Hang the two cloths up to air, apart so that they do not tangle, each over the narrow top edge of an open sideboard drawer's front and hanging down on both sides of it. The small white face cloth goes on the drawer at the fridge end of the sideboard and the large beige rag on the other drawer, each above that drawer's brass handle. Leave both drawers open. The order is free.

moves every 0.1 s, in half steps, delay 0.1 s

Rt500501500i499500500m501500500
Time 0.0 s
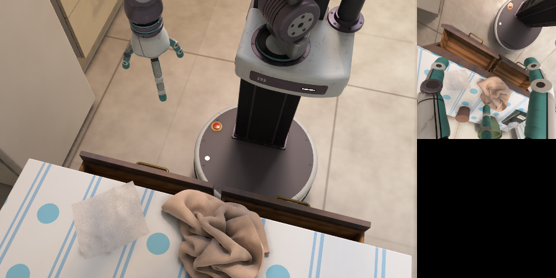C562 R472660377500600500596500474119t500431623i559534623m441534623e519580399

R495504492500506500500t500512500i490494500m510494500
R489512481500514500500
R479524464500520500500t500510499i491495499m509495499
R470534447500522500500t500507499i491495499m509495499
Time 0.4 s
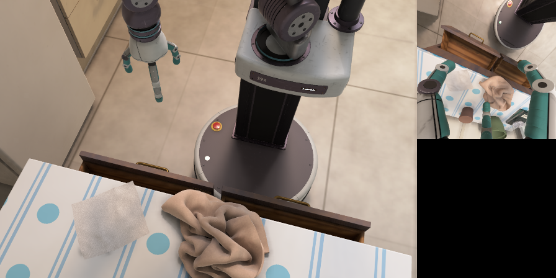C562 R471662374500600500595500468102t500442623i550529624m450529624e517581398

R461544433500522500500t500506500i490494500m510494500
R456550424500522502500t500505500i489494500m511494500
R454552420500522502500t500505500i489494500m511494500
R454552418500524502500t500507500i490494500m510494500
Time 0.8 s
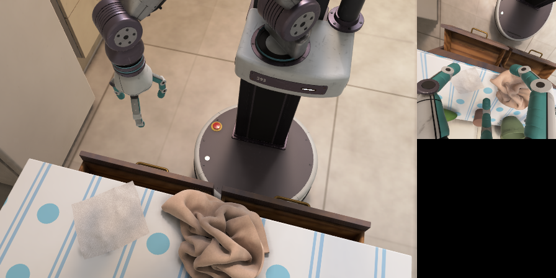C562 R463671360501600500588500453080t500449623i539522623m461522623e507588389

R456554420500524502500t500508500i490494500m510494500
R458560424498522502500t500509500i490494500m510494500
R461568431498522502500t500509500i490494500m510494500
R465576437498522502500t500511500i496497500m504497500
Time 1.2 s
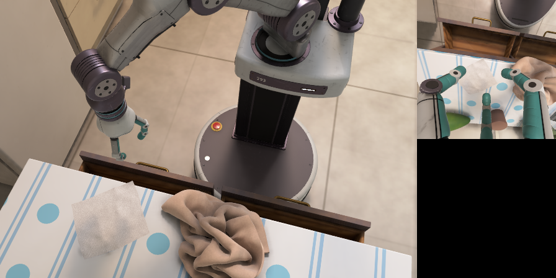C562 R454683343501600501579500439056t500459623i527516623m473516623e496602377

R470584449498522502500t500512500i495497500m505497500
R477590462498522502500t500512500
R486584477498524502500t500503499i493496498m507496498
R495574490498522502500t500511496i483490492m517490492
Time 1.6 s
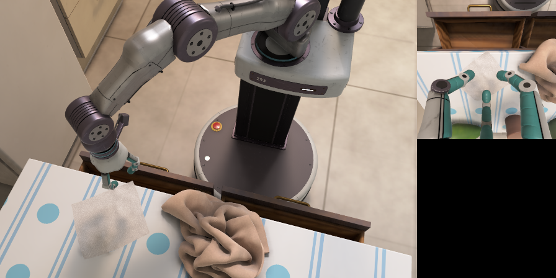C562 R448701333501600500569500427038t500473623i521512623m479512623e489621368

R498556498500522502500t500504499i495497498m505497498
R500538500500522500500t500511497i491495496m509495496
R500520502500518500500t500497502i510506504m490506504
R500508502i509505504m491505504
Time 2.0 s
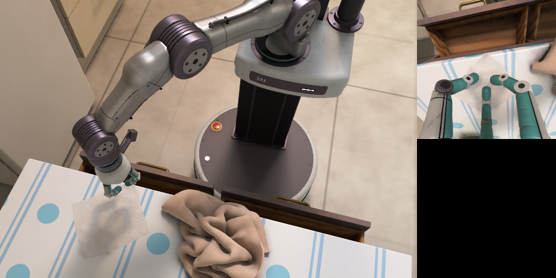C562 R448711333501600501556500417016t500481620i511506619m489506619e487630366

hold
Rt500498501
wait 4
R502498502
hold
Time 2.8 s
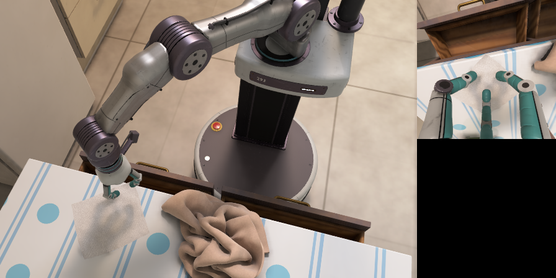C562 R448712333500600500554500416034t500476623i520512623m480512623e487630366

hold
hold
R500508500
R500524500
R502536500498498502500
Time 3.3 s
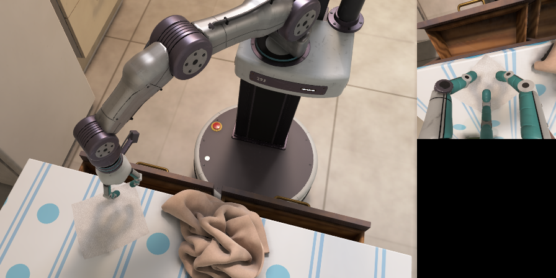C562 R448712333500600500554500416034t500476623i520512623m480512623e487630366

R502542500
R502540500
R500536502500500500500
R500524502
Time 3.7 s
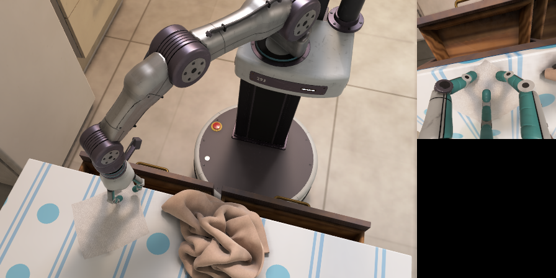C562 R448721332500600500555500417034t500476623i520512623m480512623e486635365

R500512502
R502508500
hold
R500506500i501501501
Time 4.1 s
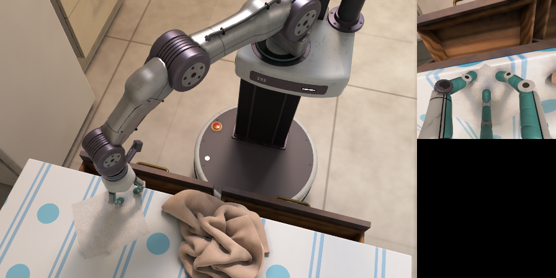C562 R448723332499600500555500417034t500476623i520512623m480512623e486638364

R500504502m499501500
hold
Ri502501501m499501501
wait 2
Rt500505500i497498501m503498500
Rm504498500
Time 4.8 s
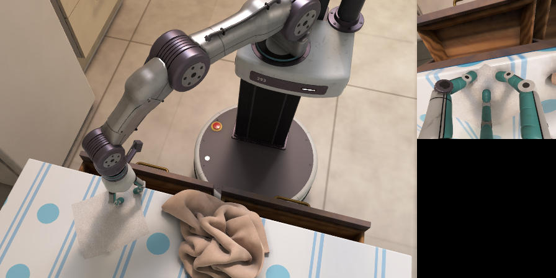C562 R448723332499600500555500417034t500476623i520512623m480512623e486638364

Rt500505500
Rt500505500i496498500m504498500
Rt500505500i496498500m504498500
Rt500505500m504498500
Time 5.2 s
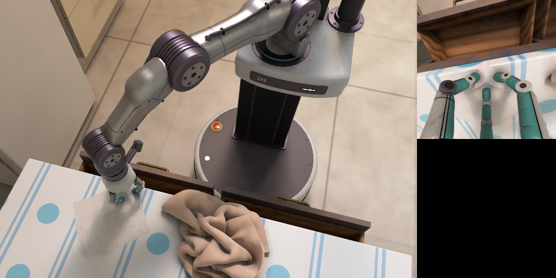C562 R448723333500600500555500417024t500482623i517510623m483510623e486638364

Rt500505500i497498500m504498500
Rt500505500i497498500m504498500
Rt500505500
Rt500505500i497498500m503498500
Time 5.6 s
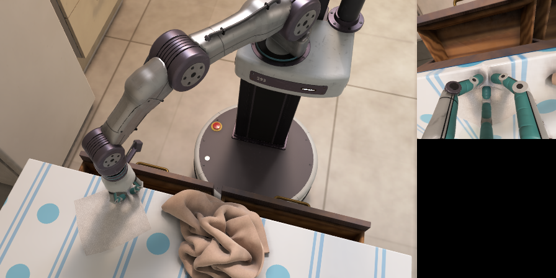C562 R448723333499600500555500417014t500488623i513507622m488507623e486638365

Rt500504500m503498500
Rt500504500i497498500m503498500
Rt500504500i499499500m503498500
Rt500504500i502501500m503498500
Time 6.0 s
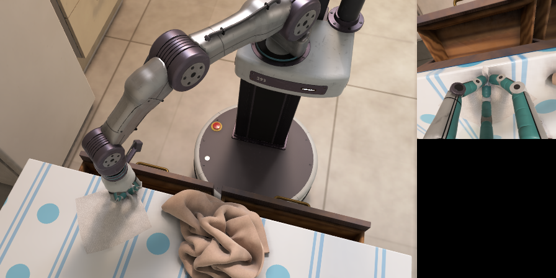C562 R448723333499600500555500417006t500493623i510506622m491505623e486638365

Rt500505500m504498500
Rt500505500i502501501m501500500
Rt500502499i499500500m502499499
Rt500513492i486492492m515491490
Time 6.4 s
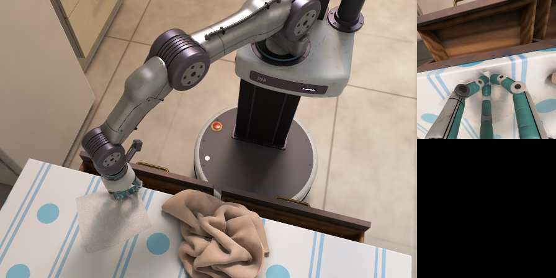C562 R448723333499600499555500417005t500495625i511507623m491505624e486637365

Rt500521485i475486482m526485479
Rt500526480i472484475m531482471
R502502500i473484476m530483472
R502492500
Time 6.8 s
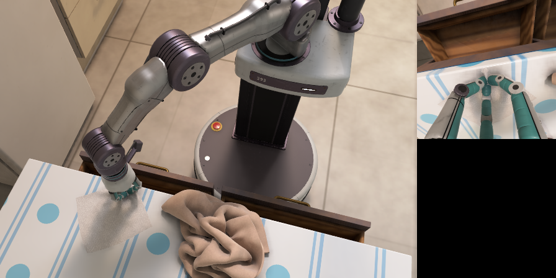C562 R448723333499600500555500417001t500496623i508505621m493504622e486638365

R500480500
R500460500500500498500
R500444502
R502430504500498500500
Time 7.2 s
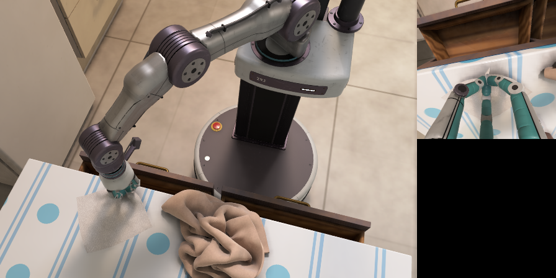C562 R448718332500600500555500417000t500495624i507504621m494504623e486635365

R501418508500494500500
R501410516500492500500
R502410530500490498500
R502416546500490498500
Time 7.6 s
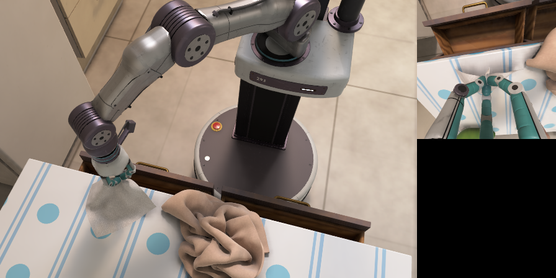C562 R448701335500600500559500419000t500495624i507504621m494504623e488623367

R503426558500490500500
R505440567500490500500
R506452569500490498500
R505466561502490498500
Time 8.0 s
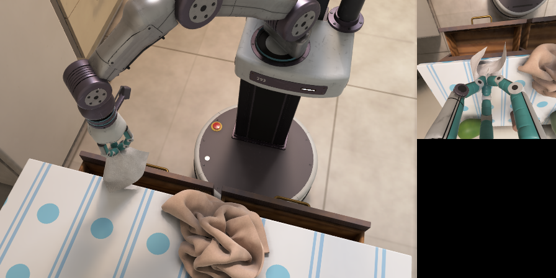C562 R449687347499600500564500423000t500495624i507504621m494504623e492609376

R504476550500490498500
R503486536500490500500
R502490524500492500500
R501494512
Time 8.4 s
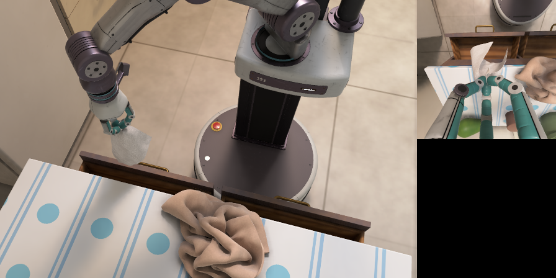C562 R449682356500600500570500428000t500495624i507504621m494504623e494602382

R500498504500498498500
hold
R500500500
R502500502500500500500
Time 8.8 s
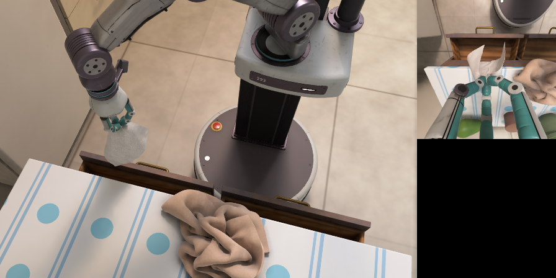C562 R449682357500600500571500429000t500495624i507504621m494504623e494601383

R503510512
R506522527
R508538545
R513552559
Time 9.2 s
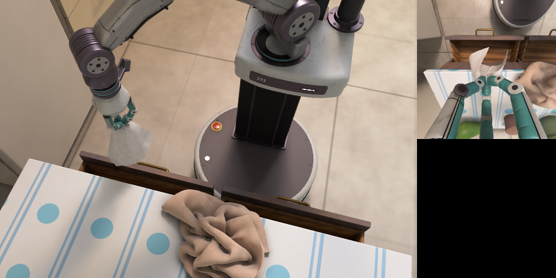C562 R450685361500600500571500429000t500495624i507504621m494504623e494601384

R516564572
R518568578
R518570580
R518572580
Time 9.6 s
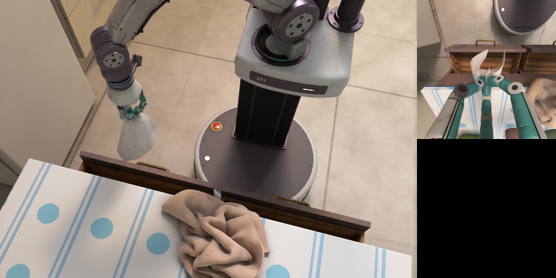C562 R453698376500600500571500429000t500495624i507504621m494504623e491601390

R516576574
R515584565
R512592551
R509596535
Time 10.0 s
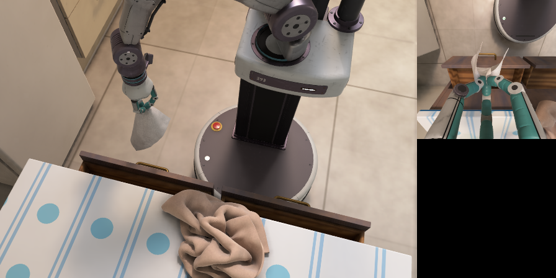C562 R456715390500600500571500429000t500495624i506504621m494504623e484607396

R507596519
R503594508
R502588502
R500580498
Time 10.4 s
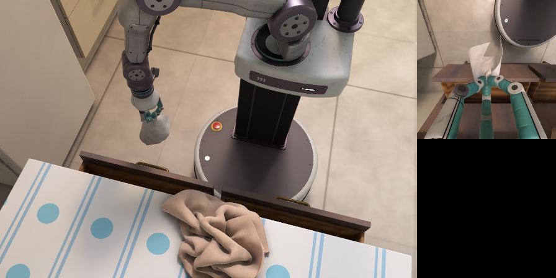C562 R457735394501600500571499429000t500495624i506504621m494504623e475622398

R499574492
R497568484
R496556474
R491546465
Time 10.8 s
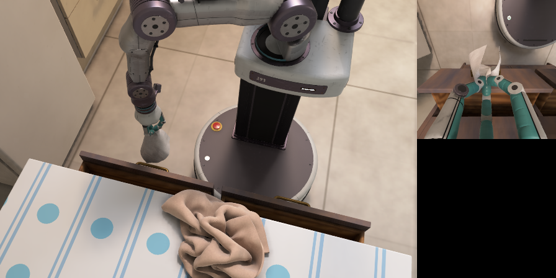C562 R456750392501600500571499429000t500495624i506504621m494504623e471637396

R489534457
R488524451
R486514445
R485508443
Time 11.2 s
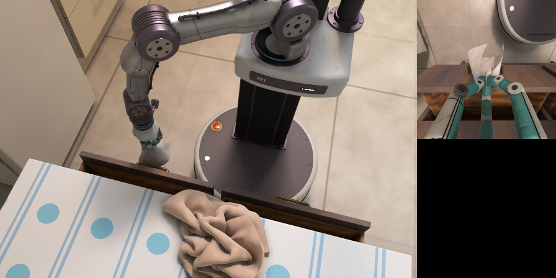C562 R454757382501600500571500429000t500495624i506504621m494504623e472646390

R484504445
R484504445
R484506445
R484510445
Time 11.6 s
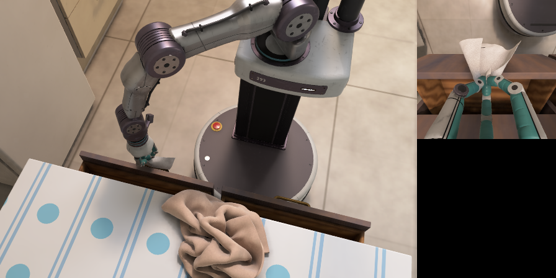C562 R450758371501600500571500429000t500495624i506504621m494504623e474651383

R486516447
R488522451
R489526463
R494530473
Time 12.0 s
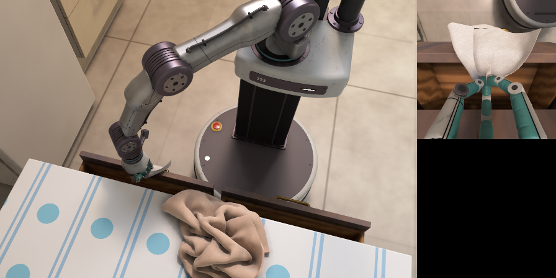C562 R448762360501600500571500429000t500495624i506504621m494504623e477659377

R497528486
R499520492
R500510498
R500504500
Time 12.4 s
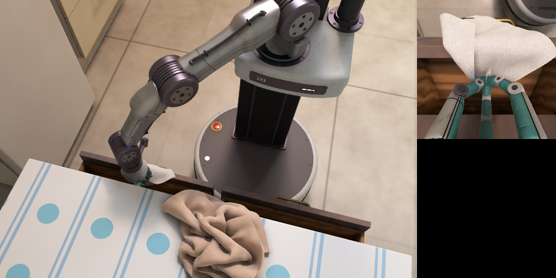C562 R447767357501600500571500429000t500495624i506504621m494504623e480668376

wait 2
Ri475486477m528484473
Rt500517487i483490485m520488482
Rt500495497i502501498m499500496
Rt500478499i518511502m482511500
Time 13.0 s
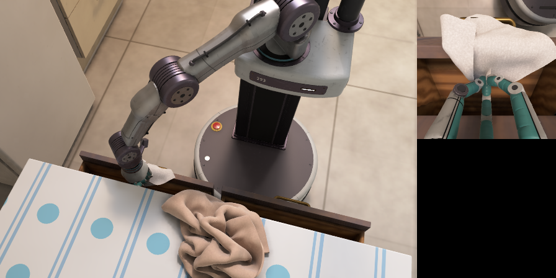C562 R447768357500600500571500429000t500494623i506504621m494504622e480669376

Rt500478500i522513503m478513501
Rt500478501i520511503
Rt500490500i510506501m490506501
Ri503502500
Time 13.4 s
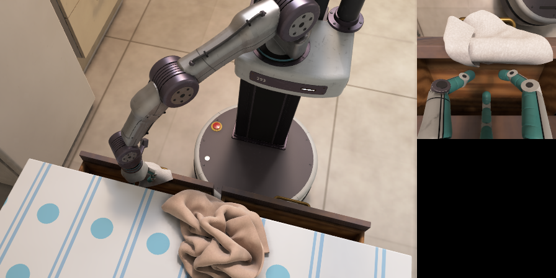C562 R447768357500600500571500429047t500470623i526515623m474515623e480669376

R502498500t500499500
R500484500
R500466502500500502500
R503442510
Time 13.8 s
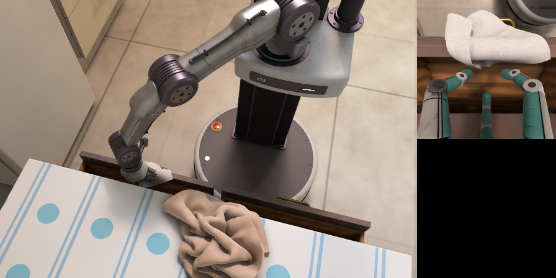C562 R447766357500600500571500429050t500468623i528516623m472516623e480667376

R509422519
R514408527
R519402532
R520396528
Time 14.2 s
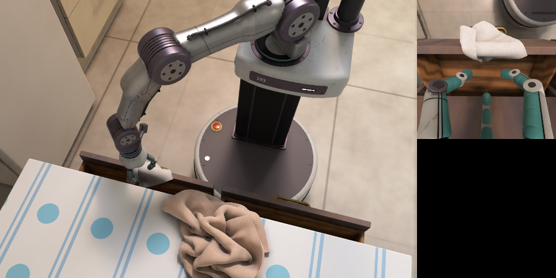C562 R449749361499600499571500429050t500468623i528516623m472516623e477648376

R519392518
R517390507
R516390499
R516390495
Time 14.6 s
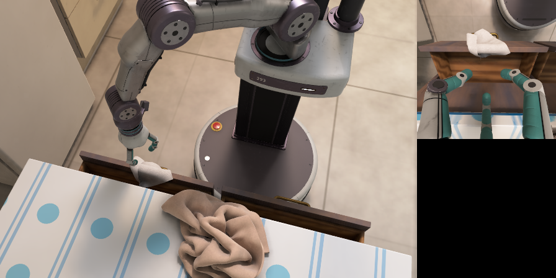C562 R452727364499600499571500429050t500468623i528516623m472516623e480625379

R519392491
R524398478
R531406460
R541422439
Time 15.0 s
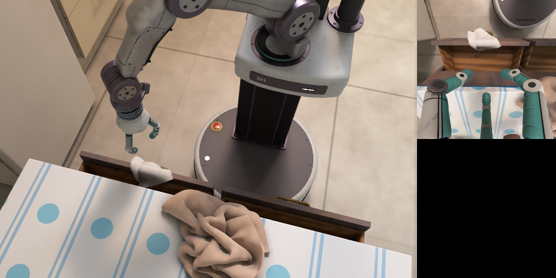C562 R457706361499600499571500429050t500468623i528516623m472516623e489608381

R548440424
R551460412
R552472408500500500500
R552478406
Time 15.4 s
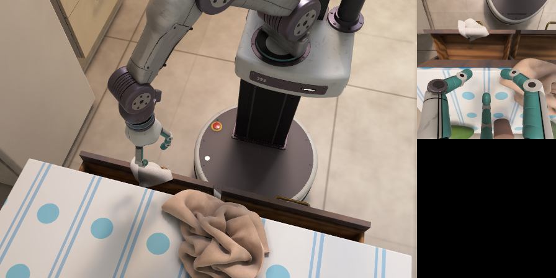C562 R467694345500600500571500429050t500468623i528516623m472516623e499601375

R552484404
R552502408
R547524418
R533544442
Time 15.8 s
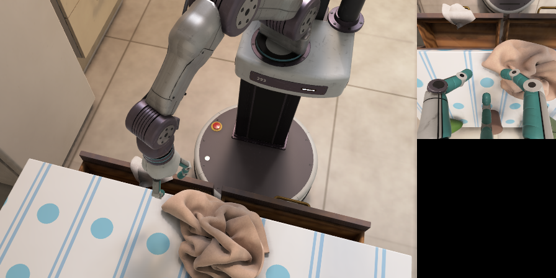C562 R478693326500600500571500429050t500468623i528516623m472516623e506603365

R517556469
R505552490
R500538498
R500520502
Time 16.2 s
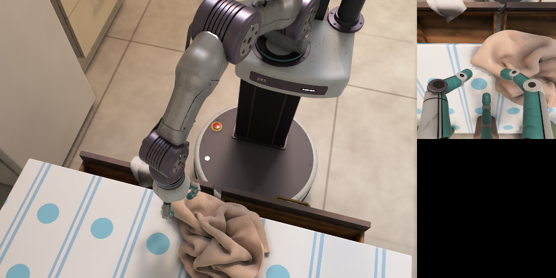C562 R481703320500600500571500429050t500468623i528516623m472516623e506611358

hold
hold
R500498502500500500500
R500500502
R500512502
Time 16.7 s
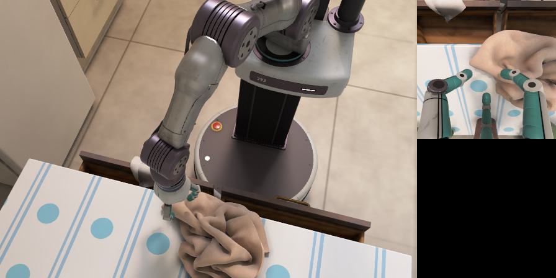C562 R481705320500600500571500429050t500468623i528516623m472516623e506612357

R498528502
R498546500
R498558500
R498558502
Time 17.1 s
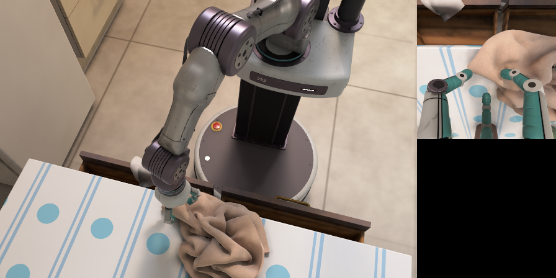C562 R481712320500600500571500429050t500468623i528516623m472516623e505616356

R500550502500500500500
R500536502
R500524502
R498514502
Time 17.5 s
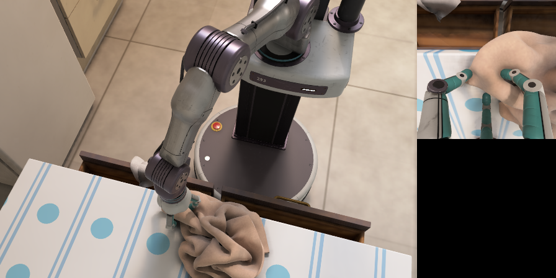C562 R481721320500600500571500429050t500468623i527516623m472516623e503623353

hold
hold
Rt500505499i494496499m507496498
Rt500513496i483490495m517490494
Rt500522492i473484488m527484487
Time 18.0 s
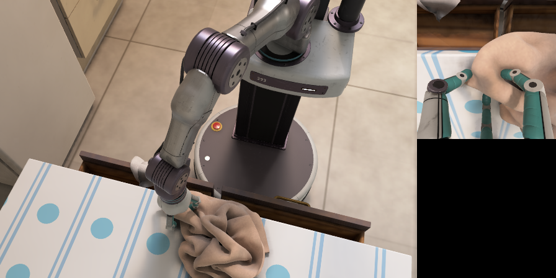C562 R481722320500600500571500429049t500469623i527516622m473515623e503625353

Rt500524490i471484484m527484484
R500498502t500519492i479488487m520488488
R500486502t500515494i483490490
R500474500m515491491
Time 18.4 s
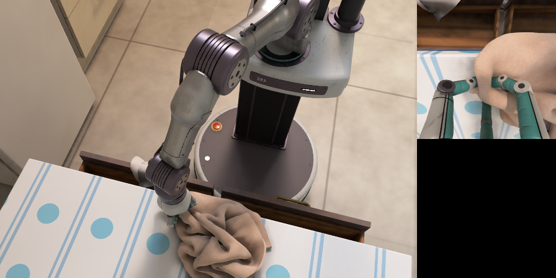C562 R481723320500600500571500429008t500487617i509505616m493504615e503625353

R500456500t500516492i481489488m517490489
R500440500t500519490i479488486m519489487
R502422502t500520489i478487485m520488486
R504406502t500521488i477487483
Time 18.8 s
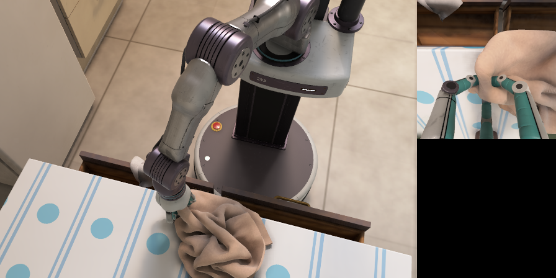C562 R481714320500600500571500429007t500487621i509505618m493504617e504619355

R510396503t500522487i477486482m522487483
R516392503i476486481
R522392504500502500500t500522486
R528394504502506498500m523487481
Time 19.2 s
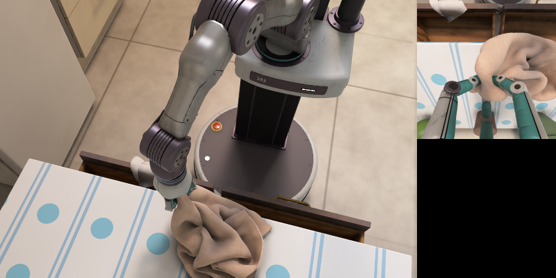C562 R483694320500600499571500429006t500488622i508505620m493504619e509606360

R538398505502510498500
R544400506500512500500
R552404506500514500500i475486479
R558406507500514500500
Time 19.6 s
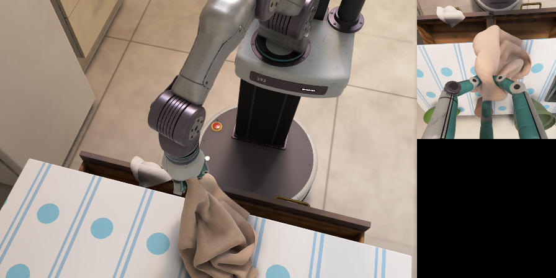C562 R490672321500600500566500425006t500488622i508505620m493504620e517595367

R564410507502514498500m523487480
R569416510502516498500
R576422508500516500500
R580426508500516500500
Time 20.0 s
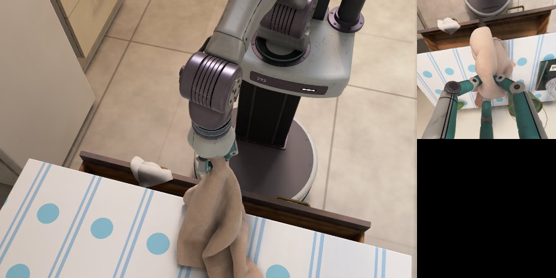C562 R503654322500600500558500418006t500488622i508505620m493504620e526587374

R585432511502514498500
R590438509502514498500
R592446509500516500500
R594454510500516500500
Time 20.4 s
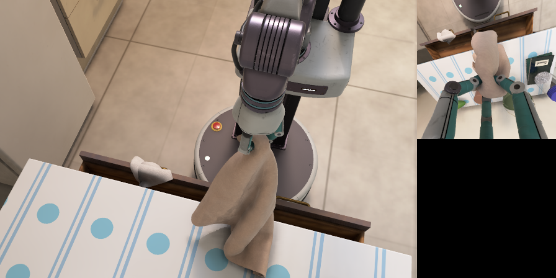C562 R521639324500600500549500413006t500488622i508505620m493504620e535582379

R590464509500516500500
R584470509500514500500
R574478508502514500500
R566484505502514500500
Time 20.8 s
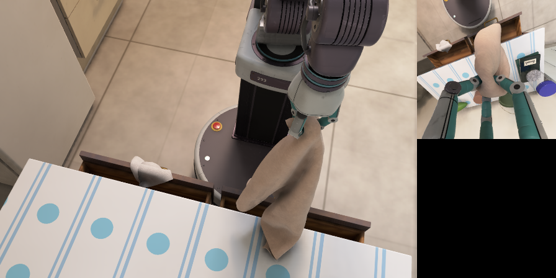C562 R540631326500600500539500408006t500488622i508505620m493504620e542580383

R554490504500514500500
R544492504500510500500
R532492505
R522494504500502500500
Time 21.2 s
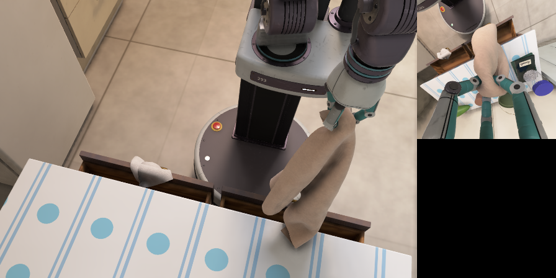C562 R552628328500600500531500405006t500488622i508505620m493504620e545580383

R512496503
hold
R498500500
hold
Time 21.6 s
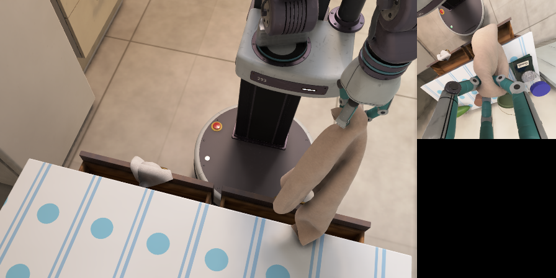C562 R555628328500600500530500405006t500488622i508505620m493504620e547580383

hold
hold
hold
R496500502
